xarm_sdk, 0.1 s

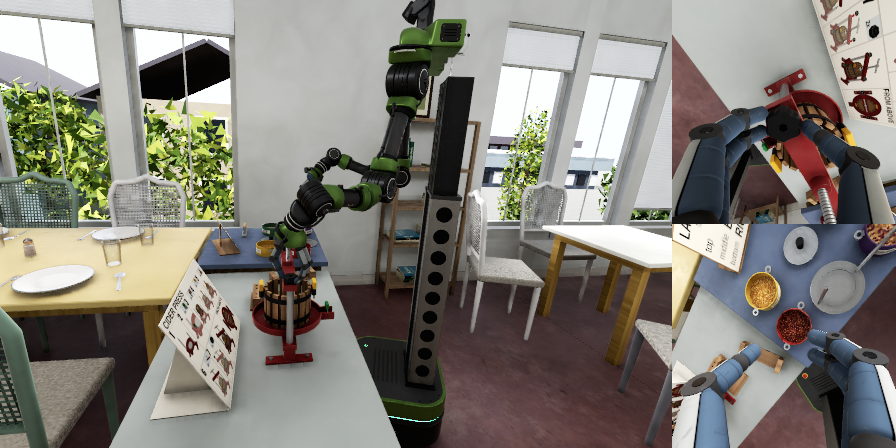R 508 -115 1067, 35 2 -94, -48 -85 -20, 51, tips 0 -35 145, 12 34 147, -12 34 147. L 360 653 995, -1 0 -100, 98 -20 -1, 35, tips 0 27 145, 12 -26 146, -12 -25 146. Base. Camera 120 1483 1386, 14 -95 -27, -99 -16 5
right.set_servo_cartesian([507.6, -115.4, 1066.9, -167.9, -16.7, -32.9])
right.set_gripper_position(346)
right.move_thumb(0.0, -34.8, 145.5)
right.move_index(11.5, 33.6, 146.5)
right.move_middle(-11.5, 33.7, 146.8)
left.set_servo_cartesian([360.4, 653.4, 994.8, -179.3, 0.2, 78.2])
left.set_gripper_position(238)
left.move_thumb(0.0, 27.1, 145.1)
left.move_index(11.5, -25.6, 146.4)
left.move_middle(-11.5, -25.0, 146.4)
base.move(0.0, 0.0, 0.0)

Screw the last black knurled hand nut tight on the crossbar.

right.set_servo_cartesian([507.5, -115.4, 1067.0, -167.9, -16.8, -32.9])
right.move_thumb(0.0, -35.2, 145.7)
right.move_index(11.5, 33.8, 146.6)
right.move_middle(-11.5, 33.9, 146.7)
left.set_gripper_position(114)
left.move_thumb(0.0, 7.8, 138.3)
left.move_index(11.5, -10.1, 141.7)
left.move_middle(-11.5, -10.0, 141.7)
